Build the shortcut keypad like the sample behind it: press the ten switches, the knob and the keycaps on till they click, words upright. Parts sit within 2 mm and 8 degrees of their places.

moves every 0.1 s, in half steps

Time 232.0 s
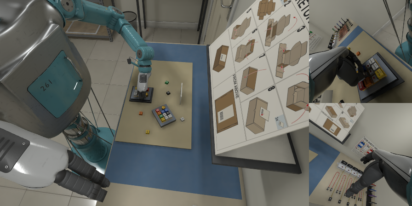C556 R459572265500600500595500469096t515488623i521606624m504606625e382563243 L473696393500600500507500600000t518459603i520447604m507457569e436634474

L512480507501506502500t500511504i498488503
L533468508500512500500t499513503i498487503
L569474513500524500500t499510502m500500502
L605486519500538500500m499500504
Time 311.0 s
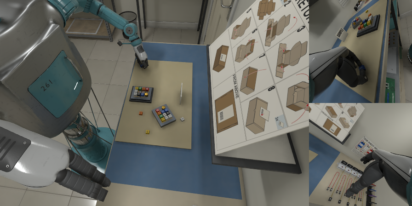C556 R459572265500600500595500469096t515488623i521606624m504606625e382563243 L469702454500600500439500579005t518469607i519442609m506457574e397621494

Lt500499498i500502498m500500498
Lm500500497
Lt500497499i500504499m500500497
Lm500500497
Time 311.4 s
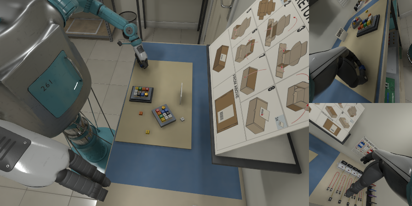C556 R459572265500600500595500469096t515488623i521606624m504606625e382563243 L469703454500600500439500579005t518469607i518442608m506456572e397621494

L500496500m500500497
L499494498i501504498m500500497
L501490493500498500500
L501488484500494500500
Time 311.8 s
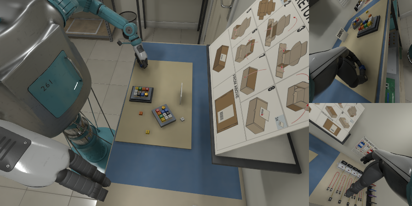C556 R459572265500600500595500469096t515488623i521606624m504606625e382563243 L469701453500600500438500579004t518468607i518441609m507456568e396620494

L504486471500488500500
L504484458500482500500
L504484445500476500500
L505484433500472500500
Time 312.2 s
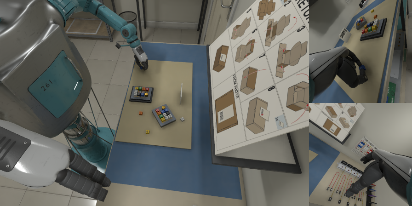C556 R459572265500600500595500469096t515488623i521606624m504606625e382563243 L469698445500600501429499571004t518468607i518441609m506456568e396621494

L507484429500468500500
L507484429499468498500
L507486428499468498500
L507486428500468500500
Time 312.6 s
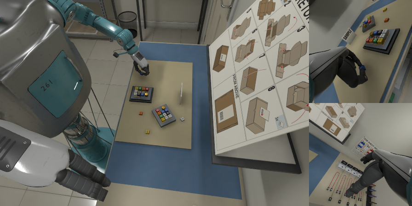C556 R459572265500600500595500469096t515488623i521606624m504606625e382563243 L471695430500600500415500553004t518468607i518441609m506456568e392637484

L507486428500468500500
L507488428500468500500
L507490428500468500500
L507490429500470500500
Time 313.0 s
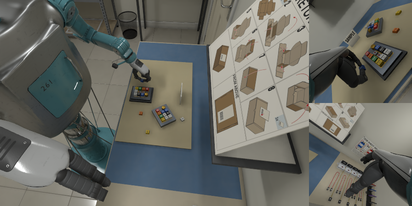C556 R459572265500600500595500469096t515488623i521606624m504606625e382563243 L472693415500600500405500531004t518468607i518441609m506456568e392653467

L506492435500472500500
L505494442500476500500
L503498452500480500500
L504502462500484500500
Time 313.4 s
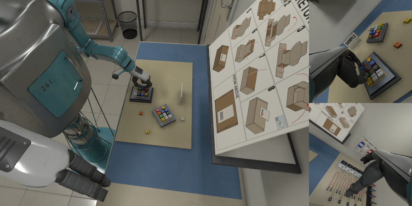C556 R459572265500600500595500469096t515488623i521606624m504606625e382563243 L473691402500600500401500513004t518468607i518441609m506456568e395662451

L501508479
L501514493
hold
hold
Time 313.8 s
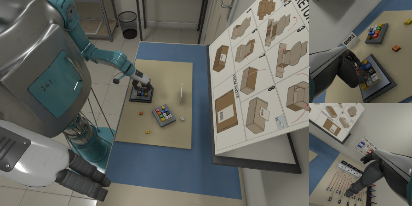C556 R459572265500600500595500469096t515488623i521606624m504606625e382563243 L473693399500600500400500510004t518468607i518441609m506456568e394663447

hold
L498504501499496498500
L497506499501494497500
L499510498
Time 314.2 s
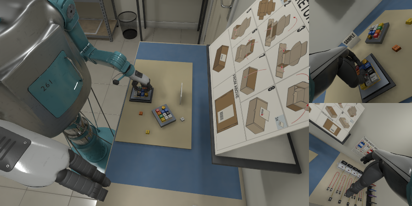C556 R459572265500600500595500469096t515488623i521606624m504606625e382563243 L473694399501600500400501507004t518468607i518441609m506456568e393663446

L500510500
L500508500
hold
hold
hold
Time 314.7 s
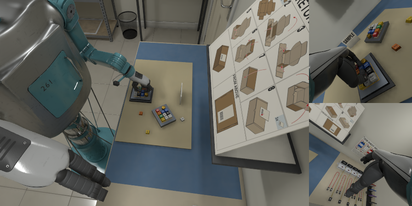C556 R459572265500600500595500469096t515488623i521606624m504606625e382563243 L473695399501600500400501507004t518468607i518441609m506456568e393663446

Lt500499500i500502499
L501502502t499500500i500501500
Lt500501500i500499500
L500502500t500502500i500498500
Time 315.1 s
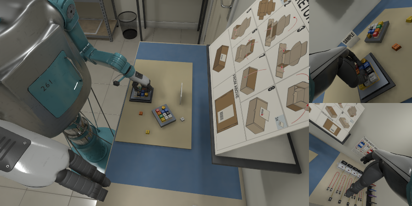C556 R459572265500600500595500469096t515488623i521606624m504606625e382563243 L473696399501600500400501507005t518469607i518441609m506456568e393663446

hold
L500496500
L500488500t500499499i500498499m500500503
L500484500t500498499m500500504
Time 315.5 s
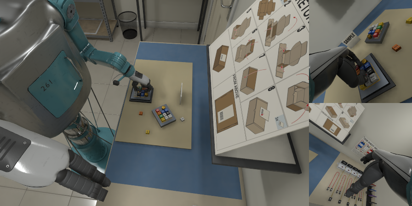C556 R459572265500600500595500469096t515488623i521606624m504606625e382563243 L473694399501600500400501507007t518470607i518439608m506457570e393663446

L500488500t500498499i500499499m500500505
hold
Lt500499500
Lm500500501
Lt500498500i500503500
L500502500t500495500i500505500
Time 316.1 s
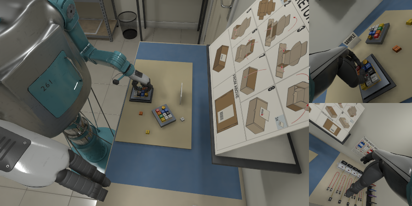C556 R459572265500600500595500469096t515488623i521606624m504606625e382563243 L473693399501600500400501507005t518468606i518439608m507457574e393663446

L500502500499500503500
L500504500
Lt500501499i500502499
L500504500t500496497i501507497m500500498
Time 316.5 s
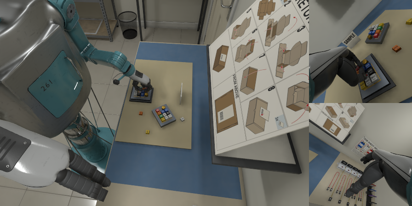C556 R459572265500600500595500469096t515488623i521606624m504606625e382563243 L473694399500600500400500507000t518464606i518443608m507457574e394663446

Lt500499500i500501500m500500501
L498504501t501497499i501503499m500500499
Lt500501502i500497502m500500501
L501504502
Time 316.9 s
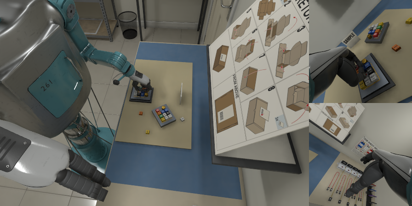C556 R459572265500600500595500469096t515488623i521606624m504606625e382563243 L473694399500600500400500507000t518462605i519446607m507457573e393663446

L502504499i499497501
L500510500
L500514500
L498520501t500501500
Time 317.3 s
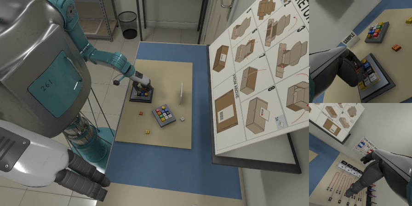C556 R459572265500600500595500469096t515488623i521606624m504606625e382563243 L473695399500600500400500507000t518462606i519444607m507457574e393663446

L498524501
L498524501
Lt501499501i500500501
Lt501496500i501503500m500500498
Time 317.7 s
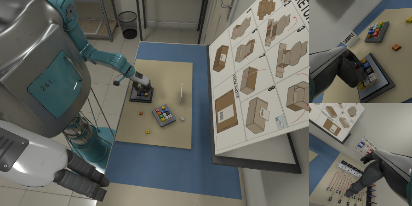C556 R459572265500600500595500469096t515488623i521606624m504606625e382563243 L473696399501600499400501507000t517463604i519444606m507457574e393663446

Lt501492498i501507498m500500497
L498520501t501490497i501508497m500500497
Lt501494498m500500498
L496506502t501497500i500502500
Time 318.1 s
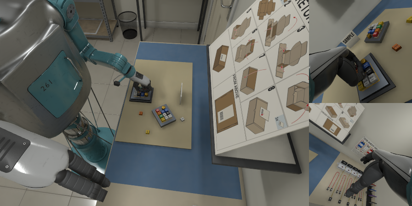C556 R459572265500600500595500469096t515488623i521606624m504606625e382563243 L474696399501600499400501507000t518459603i520447604m507457571e393663446

L496492502t500504502i499496502m500500502
L509480491501506502500t500510504i498490504
L529470477500516500500t500511504i498490503
L559474453500530500500t500507502m499500502
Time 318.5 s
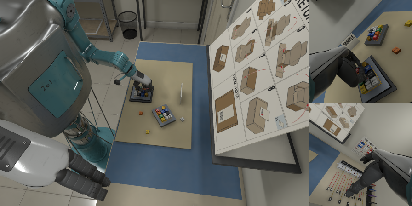C556 R459572265500600500595500469096t515488623i521606624m504606625e382563243 L476692397500600500401500512004t518467606i518439607m507457572e398664445

L587482432500544500500t500503500
L603488420499552498500
L608492415499554498500
L607498414500554500500
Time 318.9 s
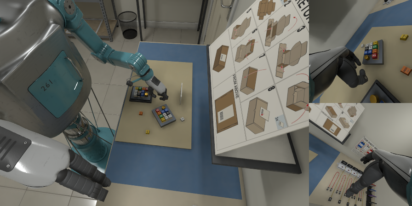C556 R459572265500600500595500469096t515488623i521606624m504606625e382563243 L496690382500600501411499545008t518469606i518437608m506457574e423661439

L607500414498554501500
L600504419497552499500
L591506426497548499500
L570506443497536499500
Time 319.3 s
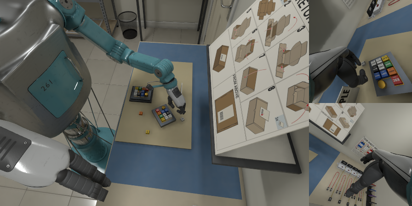C556 R459572265500600500595500469096t515488623i521606624m504606625e382563243 L516691365499600501433499575008t518469606i518437608m506457574e446650427

L548506461497524499500
L525506479498514496500
L509504491
hold
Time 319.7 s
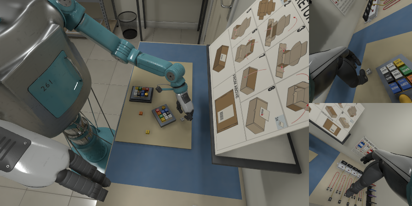C556 R459572265500600500595500469096t515488623i521606624m504606625e382563243 L523692359500600500443500582008t518469606i518437608m506457574e452645420

hold
hold
hold
L500516500501502502500
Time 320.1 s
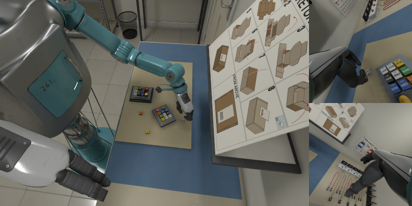C556 R459572265500600500595500469096t515488623i521606624m504606625e382563243 L523692359500600500443500582008t518469606i518437608m506457574e452645421

L499532498501506502500
L499538498
L500536500
L500530500
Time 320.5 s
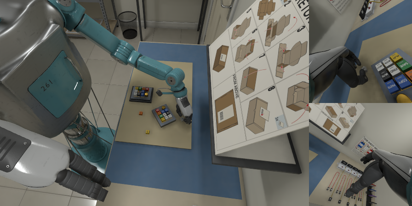C556 R459572265500600500595500469096t515488623i521606624m504606625e382563243 L523700359500600501445499583008t518469606i518437608m506457574e452645419

L500520500
L500510500
L500506500
hold
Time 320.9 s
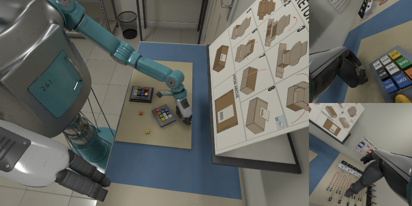C556 R459572265500600500595500469096t515488623i521606624m504606625e382563243 L523702359500600501445499583008t518469606i518437608m506457574e452645418

L500500500
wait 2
Lt500497500i500503500
Lt500495500i501505500
Li501505500
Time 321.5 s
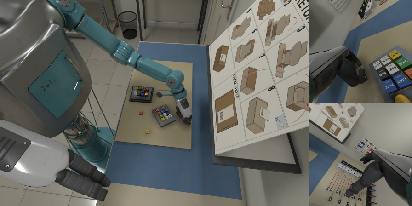C556 R459572265500600500595500469096t515488623i521606624m504606625e382563243 L523702359500600500445499583003t518466606i518439608m506457574e452645418

Li501505500
Lt500501499i500502499
Lt500500498i500503498m500500498
Li500502498m501500497
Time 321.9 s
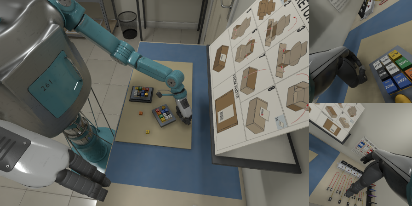C556 R459572265500600500595500469096t515488623i521606624m504606625e382563243 L523702359500600501445499583004t517468606i518441608m506457573e452645418

Lt500497499i500503499m501500497
Lm500500497
hold
Lm500499498
hold
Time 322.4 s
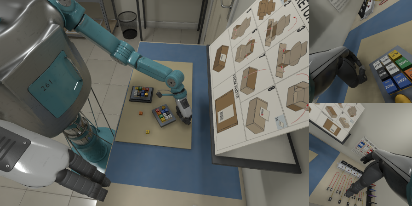C556 R459572265500600500595500469096t515488623i521606624m504606625e382563243 L523702359500600501445499583003t517467606i518441609m506457569e452645418

L500498500
L500496500
L500494500
L500490500
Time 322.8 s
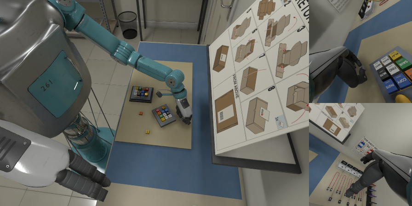C556 R459572265500600500595500469096t515488623i521606624m504606625e382563243 L523701359500600501445499583004t517467607i518441609m507456568e452645418

L498486501
L496484502500498500500
L490482507498496501500
L486480512498494501500
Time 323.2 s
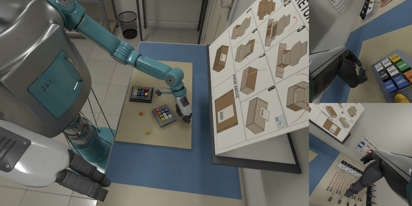C556 R459572265500600500595500469096t515488623i521606624m504606625e382563243 L522698360500600500444500583004t517467607i518441609m507456568e451646420

L478478518500490500500
L470478521500486500500
L464480527500482500500
L461482530500482500500
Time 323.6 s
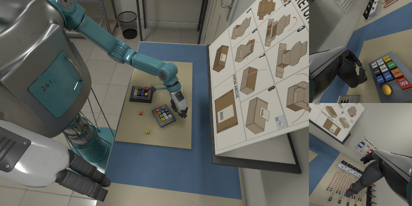C556 R459572265500600500595500469096t515488623i521606624m504606625e382563243 L516693364500600500436500577004t517467607i518441609m507456568e445651427

L460484531500482500500
L457486530501480502500
L458488532501480502500
L458490532500480500500
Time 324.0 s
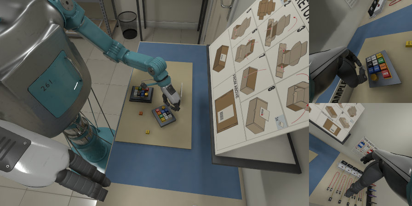C556 R459572265500600500595500469096t515488623i521606624m504606625e382563243 L507690371500600500426500567004t517467607i518441609m507456568e437656434

L458492532500480500500
L458492532501480502500
L458494532501480502500
L455494531500480500500
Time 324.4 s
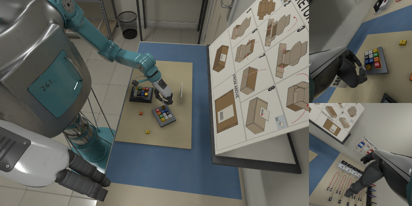C556 R459572265500600500595500469096t515488623i521606624m504606625e382563243 L498688378500600500417500555004t517467607i518441609m507456568e428659440

L456496533500480500500
L456496533501480502500
L458498532501480502500
L458498532502478499500
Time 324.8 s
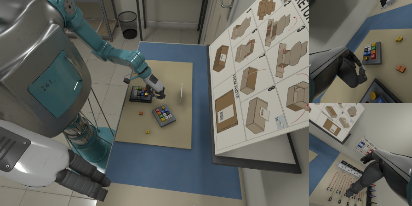C556 R459572265500600500595500469096t515488623i521606624m504606625e382563243 L489687385500600499409500542004t517467607i518441609m507456568e418662444

L456500533502478499500
L455502531501480502500
L457504530501480502500
L457504530500480500500
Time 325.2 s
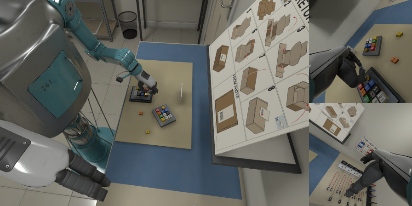C556 R459572265500600500595500469096t515488623i521606624m504606625e382563243 L480687391500600500404500528004t517467607i518441609m507456568e407663447

L459506529500482500500
L464508527501484502500
L469510524501486502500
L474510520500488500500
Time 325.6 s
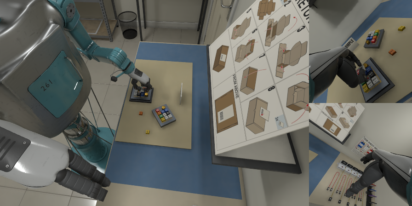C556 R459572265500600500595500469096t515488623i521606624m504606625e382563243 L472689397499600499401500516004t517467607i518441609m507456568e397662449

L478512515502490499500
L483514511502492499500
L490514507
L495512503500498500500
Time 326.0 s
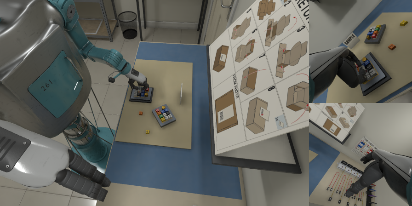C556 R459572265500600500595500469096t515488623i521606624m504606625e382563243 L469691400500600500401500510004t517467607i518441609m507456568e392662450

L498508501
hold
hold
hold
L499504498500494500500
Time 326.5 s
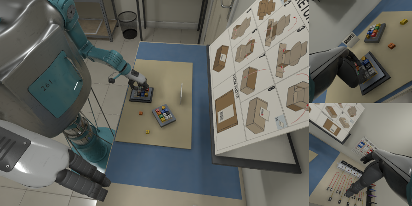C556 R459572265500600500595500469096t515488623i521606624m504606625e382563243 L468692400500600500400500510004t517467607i518441609m507456568e391662450

L498508496500490500500
L499512498
L500512500
hold
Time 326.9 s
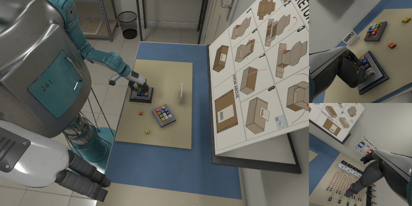C556 R459572265500600500595500469096t515488623i521606624m504606625e382563243 L468695400500600500400500505003t517467606i518441608m507456568e390662448

hold
Li500502499m500500499
L500502500
Lt500499500
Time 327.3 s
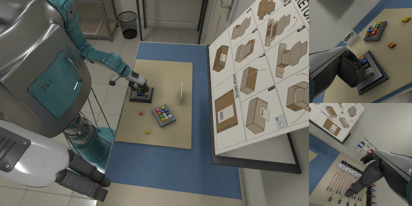C556 R459572265500600500595500469096t515488623i521606624m504606625e382563243 L468695400500600500400500505000t517465605i519444607m507456568e390662448

Li500501500
L500500500i500501500
L500498500m500500501
L500496500t500502501i499497501m500500502
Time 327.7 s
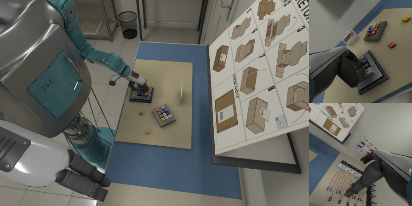C556 R459572265500600500595500469096t515488623i521606624m504606625e382563243 L468695400500600500400500505000t517464605i519445607m507456567e390662448

L501492502t500503501i499494501
L501490502t500503501m500500502
L501492502m500500502
Lm500500502
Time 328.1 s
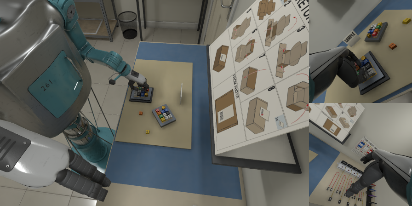C556 R459572265500600500595500469096t515488623i521606624m504606625e382563243 L468693400500600500400500505004t517467606i518439608m507456570e390662448

Lt500501500m499500502
Lm499500502
Lt500499500i500501500m500500503
hold
L500502500t501493497i501507497m501500500
Lt500498500i500503500m500500501
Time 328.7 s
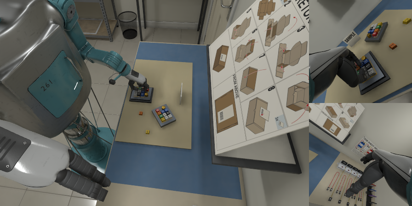C556 R459572265500600500595500469096t515488623i521606624m504606625e382563243 L468693400500600500400500505002t518465606i518441607m507456574e390662448

L500504500t501496498i501505498m499500500
Lt500504501i500499501m499500501
L500504500t500502500i500501500
Lt500495497i501507497m500500498
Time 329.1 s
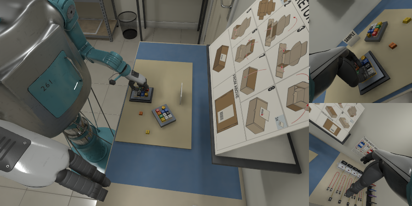C556 R459572265500600500595500469096t515488623i521606624m504606625e382563243 L468694400500600500400500505000t518465606i519443607m506457574e390662448

L500502500t500499501i500500501m501500500
L500502500t500497499i500503499m500500499
L500504500t499501502i499496502m500500502
L500506500
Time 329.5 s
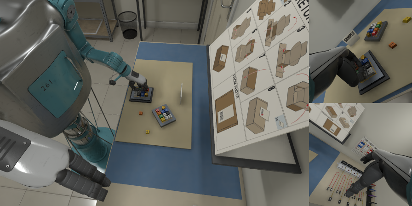C556 R459572265500600500595500469096t515488623i521606624m504606625e382563243 L468695400500600500400500505000t518462605i519446607m506457573e390662448

L500510500m500500501
Lt500501501
hold
L500508500501500502500
hold
